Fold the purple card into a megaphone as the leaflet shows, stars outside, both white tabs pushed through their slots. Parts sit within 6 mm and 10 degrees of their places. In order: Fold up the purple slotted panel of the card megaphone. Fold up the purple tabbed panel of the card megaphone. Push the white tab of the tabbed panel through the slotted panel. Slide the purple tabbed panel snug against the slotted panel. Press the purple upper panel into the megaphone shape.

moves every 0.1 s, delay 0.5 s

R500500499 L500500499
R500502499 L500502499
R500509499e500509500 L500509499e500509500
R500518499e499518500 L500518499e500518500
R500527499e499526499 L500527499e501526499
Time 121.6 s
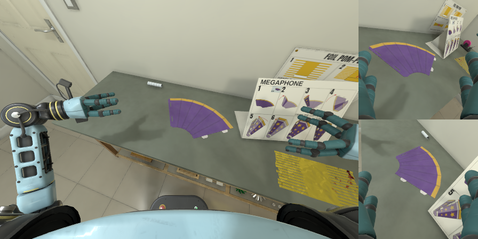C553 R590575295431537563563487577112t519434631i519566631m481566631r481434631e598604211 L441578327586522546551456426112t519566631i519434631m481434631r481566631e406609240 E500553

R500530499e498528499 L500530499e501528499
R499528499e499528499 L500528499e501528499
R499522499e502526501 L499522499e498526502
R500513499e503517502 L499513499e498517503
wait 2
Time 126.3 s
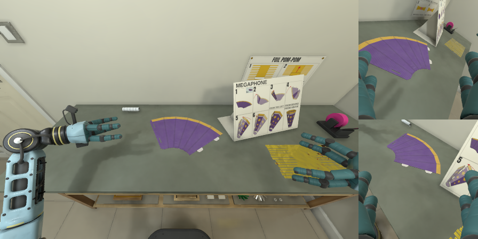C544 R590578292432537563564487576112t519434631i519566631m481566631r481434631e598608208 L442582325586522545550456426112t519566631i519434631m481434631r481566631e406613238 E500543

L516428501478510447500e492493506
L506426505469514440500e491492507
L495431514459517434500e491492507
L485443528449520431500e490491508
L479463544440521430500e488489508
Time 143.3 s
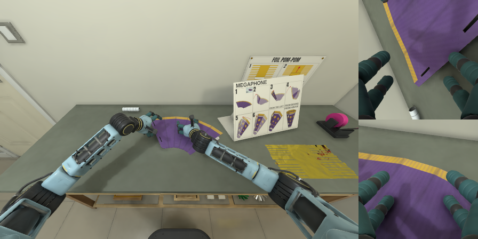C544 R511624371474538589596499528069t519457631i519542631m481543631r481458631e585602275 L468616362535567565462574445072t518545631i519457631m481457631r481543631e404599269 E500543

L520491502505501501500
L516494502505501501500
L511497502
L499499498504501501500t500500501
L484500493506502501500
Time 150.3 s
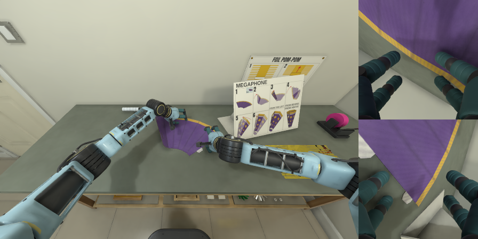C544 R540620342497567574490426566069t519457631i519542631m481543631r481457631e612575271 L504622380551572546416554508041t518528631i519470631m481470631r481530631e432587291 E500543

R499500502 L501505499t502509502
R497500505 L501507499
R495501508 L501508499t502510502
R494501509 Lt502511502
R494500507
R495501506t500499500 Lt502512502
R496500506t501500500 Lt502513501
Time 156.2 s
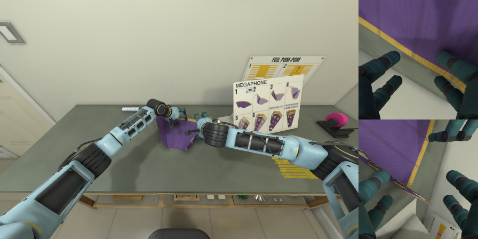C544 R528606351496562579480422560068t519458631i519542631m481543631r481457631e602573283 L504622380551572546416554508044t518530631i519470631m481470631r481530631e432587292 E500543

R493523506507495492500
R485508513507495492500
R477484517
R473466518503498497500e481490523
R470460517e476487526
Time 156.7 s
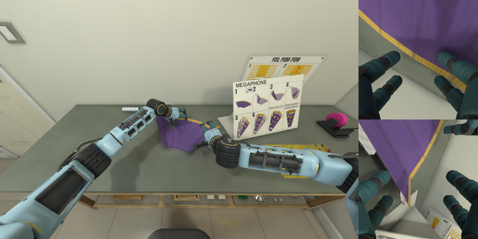C544 R535612342495553584468419549068t519458631i519542631m481543631r481457631e610573275 L504622381551572546416554509044t518531631i519470631m481470631r481530631e432587293 E500543

R468462515e473487526
R465468514 Lt503520501
R461472514
R459478514
R460484513t501502500
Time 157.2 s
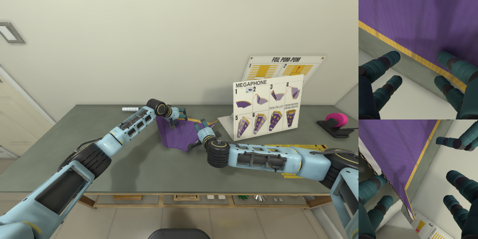C544 R528609348495547588459419541070t518456631i519542631m481543631r481457631e605575280 L504622380551572546416554508044t518530631i519470631m481470631r481530631e432587292 E500543

R466490509
R474493506 Lt502520500
R484497504e486498506
R491501504e493499503
R498505504e499498501
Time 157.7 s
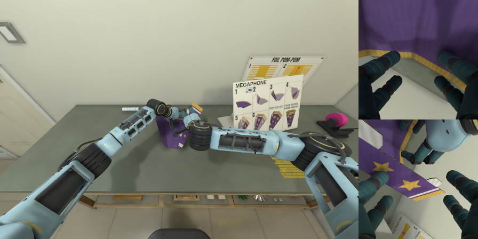C544 R513597354495547588458419541070t518456631i519542631m481543631r481457631e592571291 L504622381551572546416554509044t519531631i519470631m481470631r481530631e432587292 E500543

R505507503e505501498
R521504495e521499492
R538502484t500499501 Lt502521500
R554508475
R561517471t500505500i500495500m500495500r500505500 L500509499
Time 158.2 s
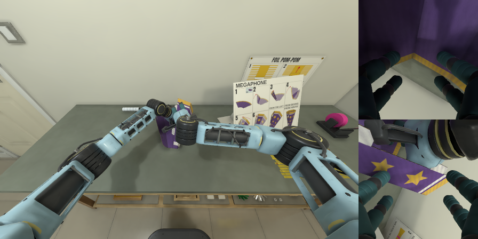C544 R504594356495547588458419541068t519458631i519542631m481543631r481457631e582571295 L504622381551572546416554509044t519530631i519470631m481470631r481530631e433587292 E500543

R557517471499502502500t500504500 L501499499
R549512472498505505500t500504499i500495500m500495500r500505500 L502486498t502527499i500494500m500494500r500506500
R540509474497511512500t500504500i500496500m500495500r500505500e533499469 L497464497500498498500t502539494i500482500m500482500r500518500
R534511476496516518500i500494500m500494500r500506500 L489445495501496496500t502540490i500478500m500478500r500522500
R525516480495522524500t500513498i500480497m500480497r500520497 L476436491502492493500t500515496
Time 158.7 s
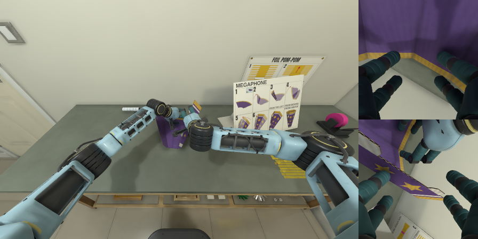C544 R517596351495547588458419541068t519458632i519542631m481543631r481457631e592571290 L504622380551572546416554508044t519530631i519470631m481470631r481530631e433587292 E500543

R517520484493525528500t500504499i500494499m500494499r500506499 L464439486503488490500t498490503
R507523491493526528500t500497500i500504500m500504500r500497500 L447452481504483485500t498481506
R500524498494524526500r500491501 L434466477504479482500t498485505
R493523503495521522500 L428481472505477479500t499493502
R489521506495518519500e483517510 L430494470505477480500
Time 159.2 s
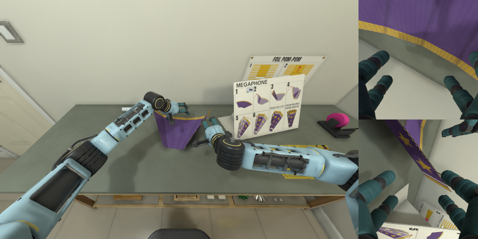C544 R536602339498549587477415548053t519465631i519534631m481534631r481465631e610571274 L503609379551571548417556506103t521572625i519453632m481453632r481547632e430585292 E500543

R488518507496514515500e483513511 L443510473504480482500t500499500
R488514507498510511500 L461524479503485487500
R491510507499506507500 L486534489502490491500
R493507506499503505500 L505536497
L512526501
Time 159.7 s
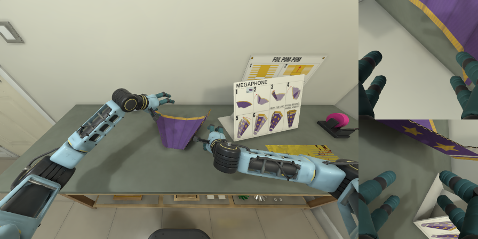C544 R538612337507558581527421554053t519465631i519534631m481534631r481466631e609579273 L479592371550556566433574489091t518554631i519447631m481447631r481553631e408588281 E500543

hold
R500500499
hold
hold
L500500499
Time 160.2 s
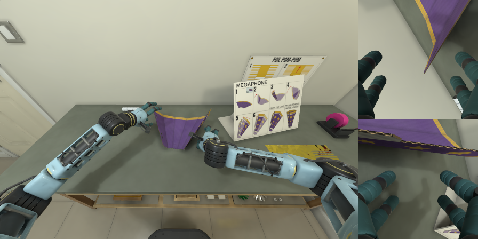C544 R534617340508562578545428553054t519465631i519535631m481535631r481465631e603583276 L468603365546546576449584481090t518553631i519447631m481447631r481553631e398596264 E500543

hold
hold
R501499498 L501500499
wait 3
R495500502 L507500501
R490499506501501500500 L513501503
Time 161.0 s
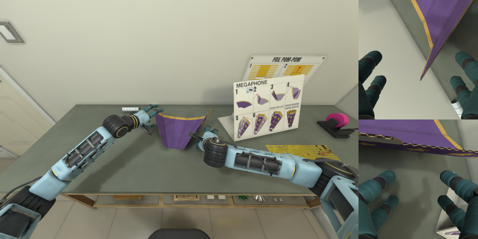C544 R534618340508562578545428553054t519465631i519535631m481535631r481465631e603584276 L469605366545546577449584481090t518553631i519447631m481447631r481553631e399598264 E500543

R488499508 L517501504
R489499508502501498500 L515501504
R489497507507501491500 L512498502
R488495509514502483500 L510495501500501500500
R484492511521503477500e462504522 L510493500501503500500
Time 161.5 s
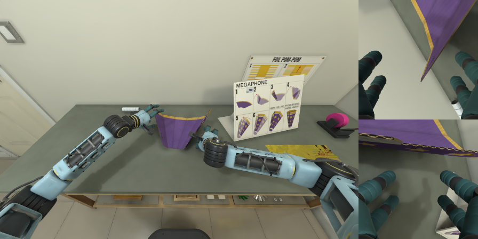C544 R533618341508562578545428553054t519465631i519535631m481535631r481465631e603584277 L470605366545546577449584481090t518553631i519447631m481447631r481553631e400598264 E500543

R481491513525503474500 L510491500501505501500
R480490513524498475500 L510491499500506501500
R481491513520493478500 L510491499500506501500
R483491512512487478500 L510492499499506501500
R485492511504483477500 L510493499499506501500
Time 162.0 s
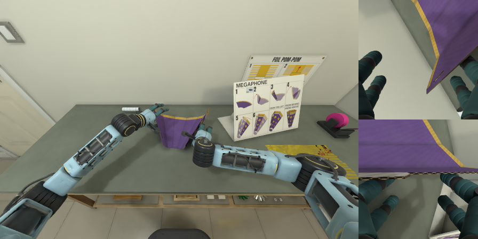C544 R528616345517553583537418544054t519465631i519535631m481535631r481465631e595586282 L476605367546546576448584481090t518553631i519447631m481447631r481553631e404600267 E500543

R486491510496483475500e502478509 L510493500499506501500t500499500
R487492509491485474500e501476510 L510494500499506501500
R487492508488489475500e496476511 L510495500499506501500
R487494507487492476500 L509496499499506501500
R488494506488494478500 L508496500498505501500
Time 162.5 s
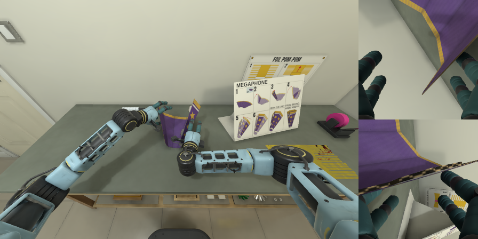C544 R521612351522519596503402519054t519465631i519535631m481535631r481465631e583585288 L480601367551546572446583485090t518554631i519447631m481447631r481553631e405597271 E500543

R488496505490496480500i500498500 L507496500497505501500
R490497504492497483500 L507497500497504501500t501500500
R492498503493499486500 L506498500498503501500
R495499502495499491500 L504498500499502501500
R498499500
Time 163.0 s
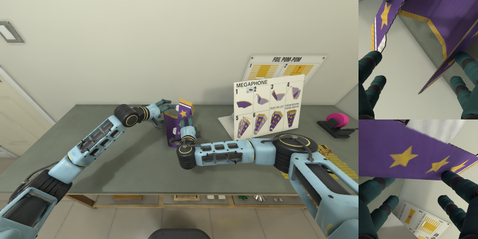C544 R515609355513526596463412529055t519465631i519536631m481535631r481465631e582576293 L484600368556548567443582489090t518553631i519447631m481447631r481553631e406595274 E500543

L501499499
Lt500499500
hold
Lt499499500
Rt500499500i500500501m500502500r500498500 L502499500499501500500
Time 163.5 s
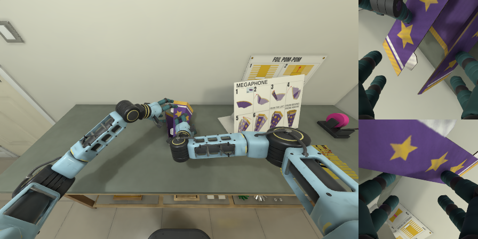C544 R511608357516533593444425536055t519465631i519535631m481535631r481465631e576573295 L487599368559552562441580489090t519553631i519447631m481447631r481553631e408593277 E500543

R500500500499499500500 L506498501496502501500
R500500500498498499500 L510497502494504502500
R500500501497497499500 L513497503492505503500
R500499501496497498500i500500499 L515498503491505505500
R499499501496498497500 L517498504489504506500
R498499500496499495500 L518499505488503507500
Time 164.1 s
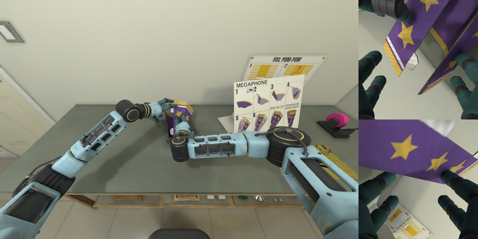C544 R511608357516534593444426537055t519464631i519536631m481536631r481464631e576572295 L487599368559552562441580489090t518553631i519447631m481447631r481553631e408593277 E500543

R497499501496500493500 L517500505488502506500
R496500501496501492500 L513500503490501505500t501498500
R496500501497502492500t500501500 L509500501t501497500
R496500500498502494500 L506500499
R497500500 L505499499
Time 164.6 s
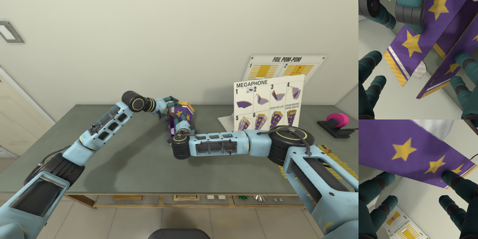C544 R511608358514538591440429538057t519463631i519537631m481537631r481463631e577571295 L493599370559563550435574483090t518554631i519447631m481447631r481553631e414589284 E500543

Rt500502500 L504499499
Lt501499501
R500500499
Ri500498501
hold
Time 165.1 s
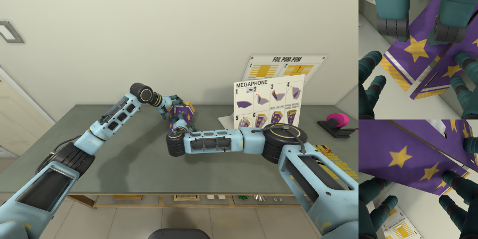C544 R509609358520540589434438542058t519462631i519537631m481537631r481463631e573570297 L497599371556571542431568476089t519552631i519447631m481447631r481553631e421584290 E500543

Lt499500500
L501500499
R502500499501499503500e504497500 L502500499
R503499499501498506500 L503500499
R503499499502497508500 L503500499
R503498499502496509500i500497499 L503501499
R502499499i500499499 Lt501500500
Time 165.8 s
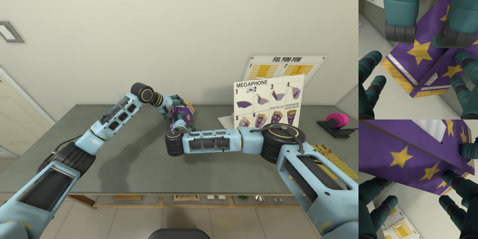C544 R509609358520540589434438543058t518463631i519538632m481537631r481463631e572570297 L498599371556571542431568476089t519552631i519447631m481447631r481553631e422584290 E500543

Ri500501499
hold
R500499499500500501500i500501500
hold
L502500499
